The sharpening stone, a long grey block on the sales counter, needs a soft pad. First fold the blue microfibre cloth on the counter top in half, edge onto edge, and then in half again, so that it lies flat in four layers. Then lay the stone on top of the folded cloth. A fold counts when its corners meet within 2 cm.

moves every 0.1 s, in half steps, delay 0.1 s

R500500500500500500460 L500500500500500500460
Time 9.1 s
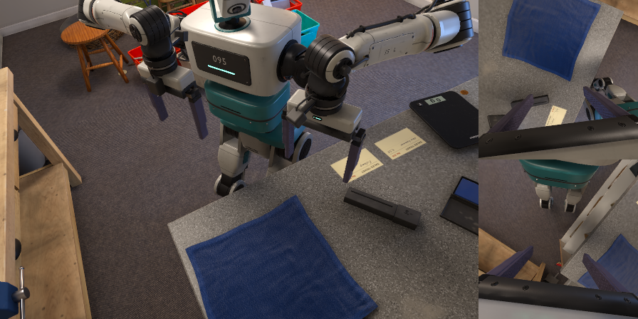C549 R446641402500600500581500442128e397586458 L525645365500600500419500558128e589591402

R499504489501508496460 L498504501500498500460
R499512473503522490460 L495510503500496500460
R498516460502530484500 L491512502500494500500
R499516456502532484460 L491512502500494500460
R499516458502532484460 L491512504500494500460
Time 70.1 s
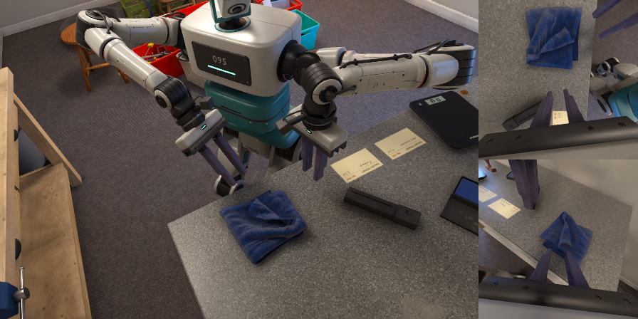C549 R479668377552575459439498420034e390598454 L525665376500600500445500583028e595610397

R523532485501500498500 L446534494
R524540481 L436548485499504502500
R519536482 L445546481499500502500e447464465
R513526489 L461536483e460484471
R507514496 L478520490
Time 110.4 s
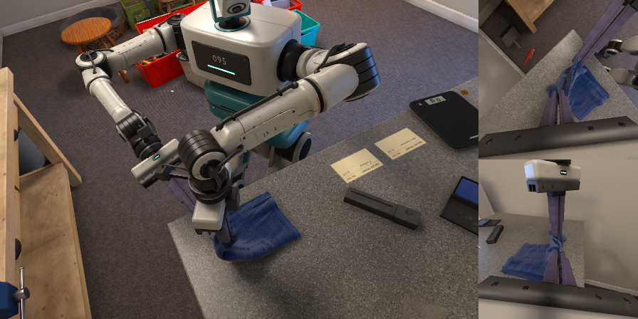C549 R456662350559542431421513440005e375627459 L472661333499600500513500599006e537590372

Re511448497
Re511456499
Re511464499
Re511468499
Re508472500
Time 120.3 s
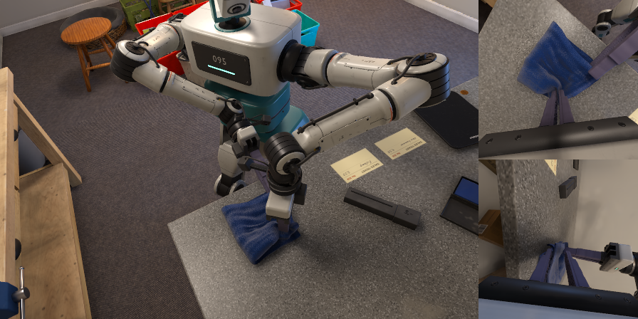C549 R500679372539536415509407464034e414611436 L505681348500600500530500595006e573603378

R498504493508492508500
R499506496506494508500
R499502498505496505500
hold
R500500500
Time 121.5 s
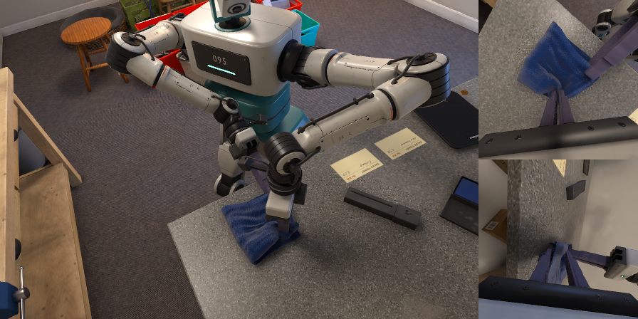C549 R500680371541544420517410459034e411608438 L505681348500600500530500595006e573603378

Re473546499
R502502499497508505500
R502504499493516511500e545492485
R505504497493516511500e552496485
R505502495492514508500e535516486
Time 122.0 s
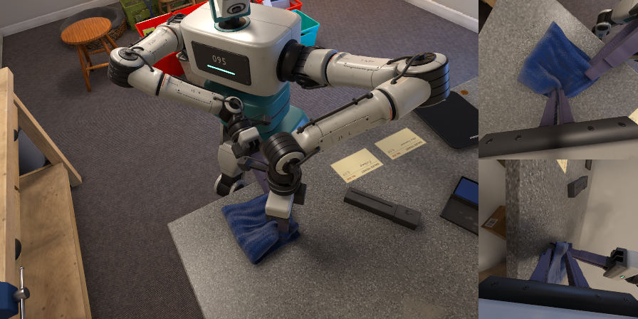C549 R500681371537544418518410460034e411615436 L505681348500600500530500595006e573603378

R504498493492510500500e517530490
R505496489489504493500e502536494
R505492489488498491500e488534499
R505490489490496489500
R504492491490492489500
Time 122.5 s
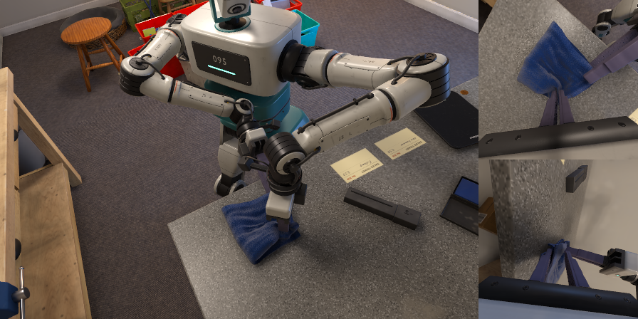C549 R501680368529536411515407468034e415622434 L505681348500600500530500595006e573603378

R504492491490488491500
R503496495493492494500
R501498498
hold
hold
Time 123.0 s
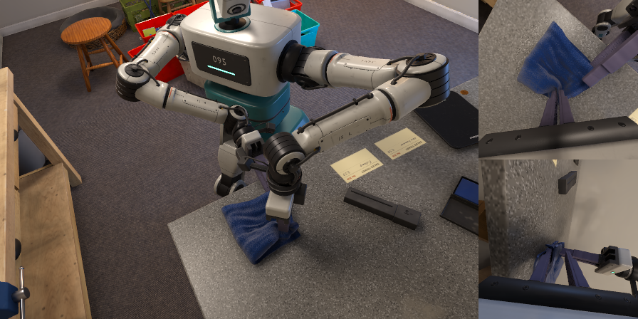C549 R502678367537528411510404474034e411626435 L505681348500600500530500595006e573603378

hold
R506502502
R512504503
R515506504
R515508506
R513508506
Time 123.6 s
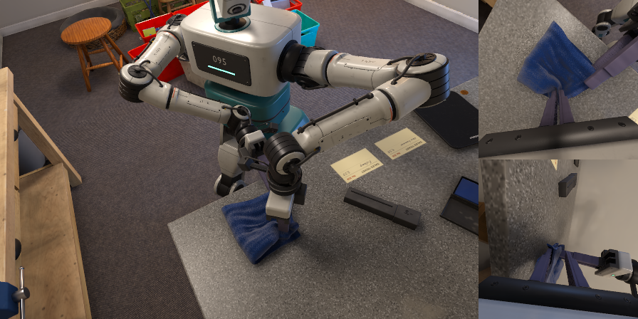C549 R505679367537528411510404474034e413627434 L505681348500600500530500595006e573603378

R514504504
R512500503
R508498502
hold
hold
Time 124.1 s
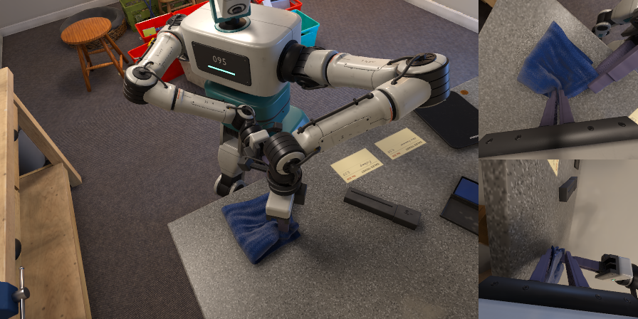C549 R507680368537528411510404474034e415628433 L505681348500600500530500595006e573603378

hold
L508500508500494500500
L519500515500488500500
L522500518500486500500
L520500518500486500500
L511500511500490500500
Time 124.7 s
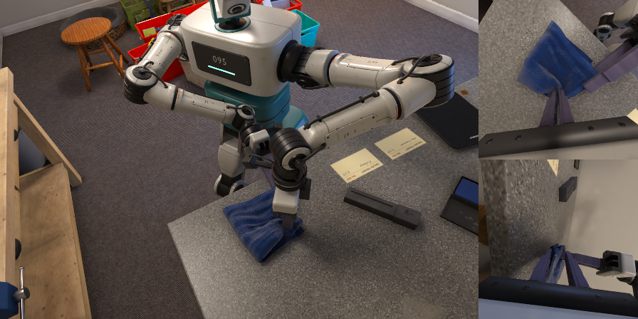C549 R508680368537528411510404474034e415628433 L508681351500600500523500597006e577605380

hold
hold
L500500500
hold
R499496504496496499500
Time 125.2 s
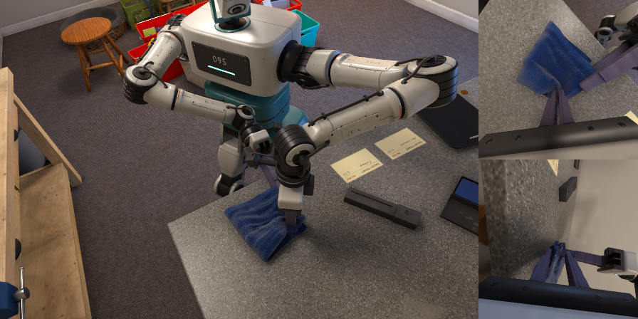C549 R507680368537528411510404474034e415628433 L510681352500600500519500598006e579607381

R496494507492492498500
R495494511493490496500
R495494511493488496500
R496496507
hold
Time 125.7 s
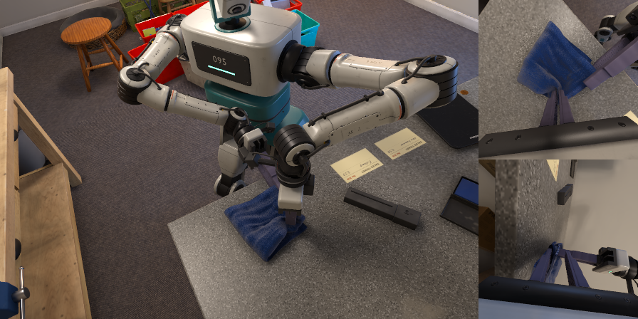C549 R507678370544522413510402481034e411629434 L510681352499600500519500598006e579607381

hold
hold
R499500504500496500500
R496498507498492499500
R496498509498490499500
R496500509499490498500
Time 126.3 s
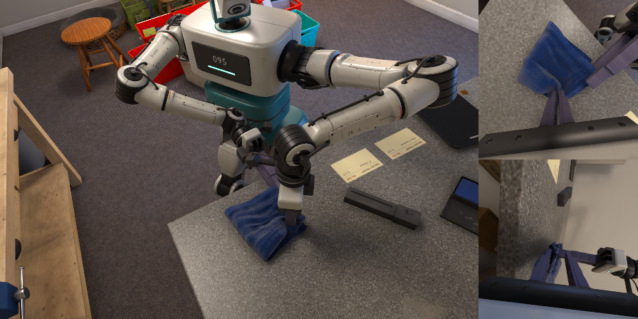C549 R506678371547521414510402482034e408629435 L510681352499600500519500598006e579607381

R497500505
hold
R502498501498500499500
hold
hold
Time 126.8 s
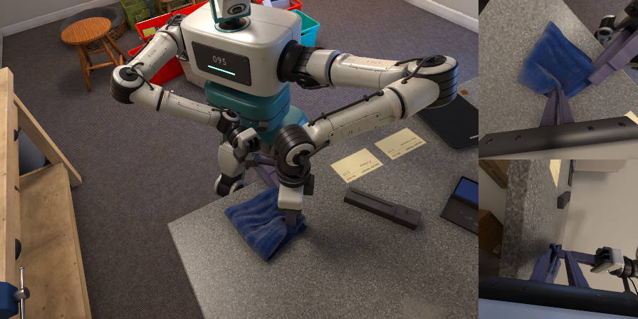C549 R505678373551519416510402484034e405629436 L510681352499600500519500598006e579607381

R500508500503504505500
R502514499504508507500
R505512497505510505500
R506510493505512503500
R506506491
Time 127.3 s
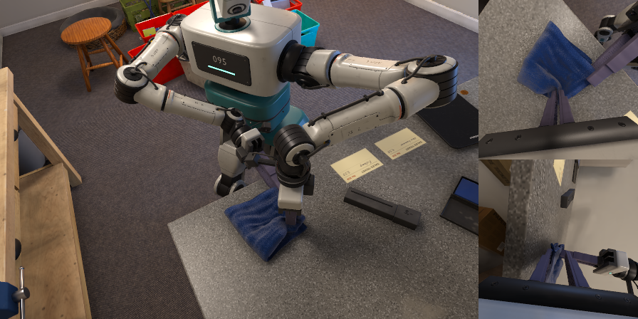C549 R506680373547522415512403481034e409628435 L510681352500600500519500598006e579607381

R505502489
R504498491
R503494495
hold
hold
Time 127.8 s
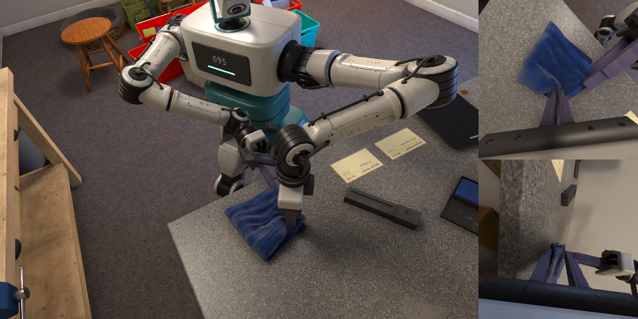C549 R507680370543524413512403479034e412628434 L509681352500600500519500598006e579607381

hold
R501500498500500500466
hold
R500500500
hold
hold
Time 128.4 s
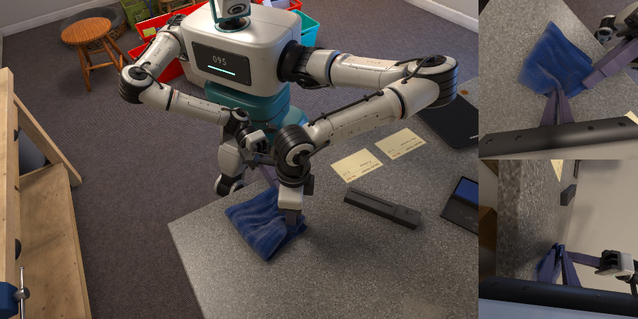C549 R507680370543524413512403479006e412628434 L509681352500600500519500598006e579607381

hold
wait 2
R492490498505502489500 L496492499
R485480494512502476500 L491482496
R481476495516502471500 L487476494
R479476494516502469500 L487476494
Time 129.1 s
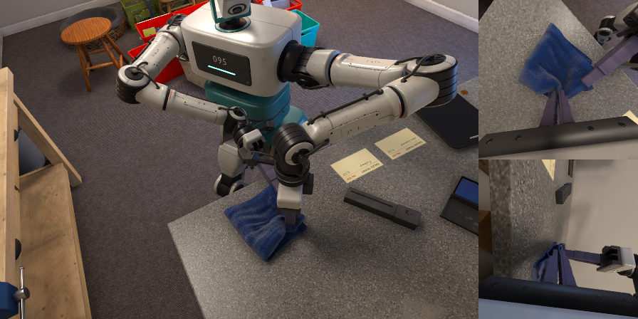C549 R506678369545525414504403475004e408628435 L509679352499600500519500598006e578605381

R479474492516504469500 L487478493500498500500
R478474490516504469500 L486478490
R476476489516502469500 L486478490500496500500
R472476488516502469500 L484476492500494500500
R471474486516504469500 L480476489500494500500
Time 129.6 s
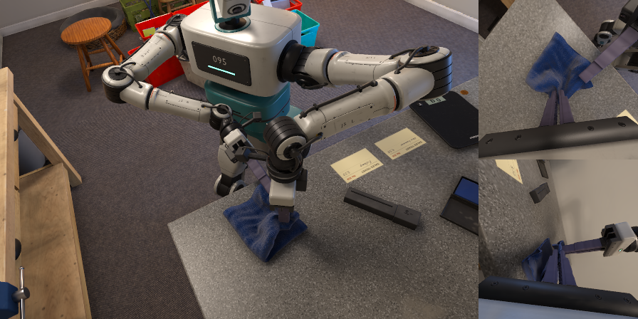C549 R500672367549525416479410461004e397631440 L505673350500600500518500598006e574600380

R469472484516504469500e465516524 L479476486500494500500
R465474483516502469500e462514527 L479478486500494500500
R463476482518502470500e466512526 L477480486498492499500
R463478482518504472500 L477480486498492499500
R464480480518504472500 L475482483500494500500
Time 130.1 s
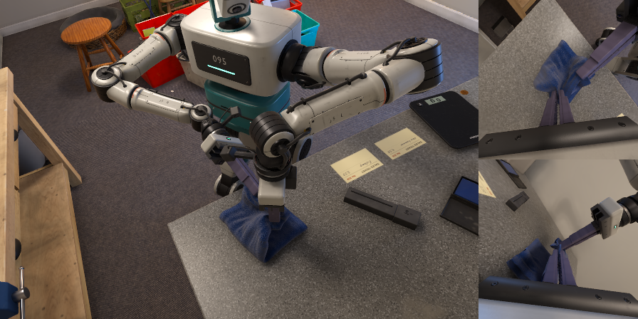C549 R491664363554523419453428449004e387634447 L499667347500600501513500599006e567594379

R464484480518504472500 L475486483500496500500
R462488480518506472500 L476488481498496499500
R464490480518506472500 L478490482
R464492478518506472500 L478492482498496499500
R462496478520506472500 L478496482
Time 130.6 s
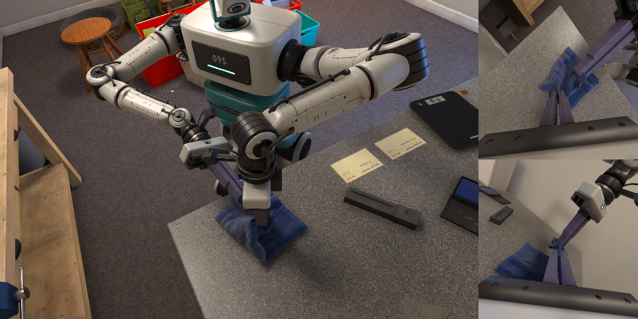C549 R482660357557522421435453440004e381636452 L492662343500600500508500600006e558591377

R462498478520506472500 L476498481
R459500475520508472500 L475500479
R456506472520508472500 L471502476
R457508474519508476500 L473504476
R462508478516508479500 L478504480499498498500
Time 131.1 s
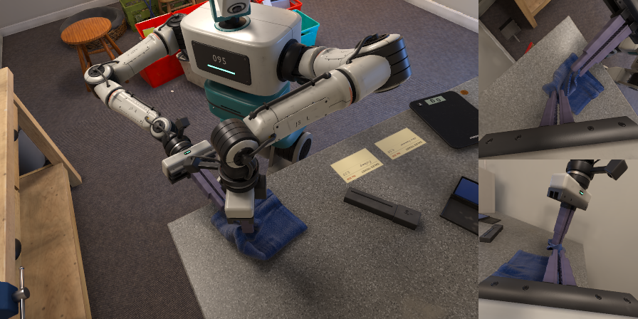C549 R472659351559520422423484438004e378637455 L484661338499600500507500600006e549589375

R475504485509506488500 L491504487
hold
hold
hold
R510500509495498511500 L517500505
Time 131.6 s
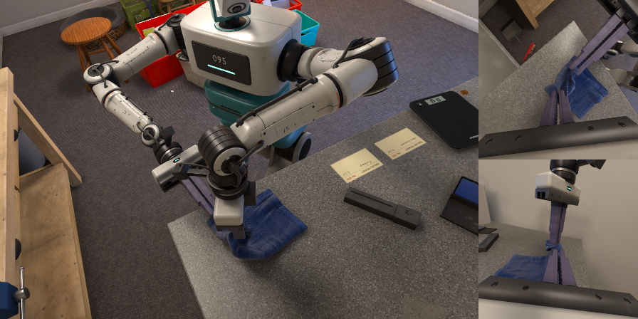C549 R467659347559520422420500440004e378637456 L480661335499600500506500600006e544589373

R525496517486494521500 L530498512
R535496524483494526500 L539498517
R537498524481492526500 L539500518500498500500
R534502521480492528500 L535502517e538510506
R530506520480492530500 L531504515501500498500
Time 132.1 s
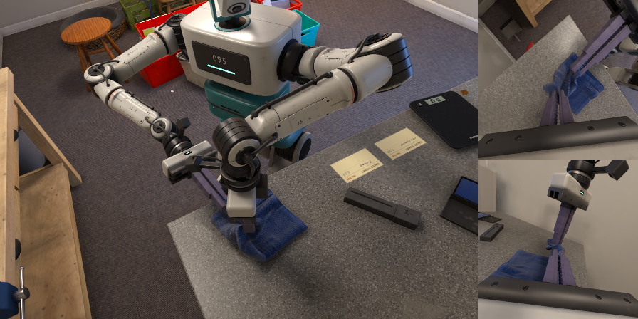C549 R474658351560520422425480437004e379636454 L486661339499600500506500600006e552589375

R528506520480492530500e506494493 L529506514501502498500
R528508520480490530500e508498492 L529508514499502498500
R530512520480490530500e508496492 L529510514499502498500
R529516522480492530500 L529512516501502498500
R528518520480492530500 L529514516501504498500
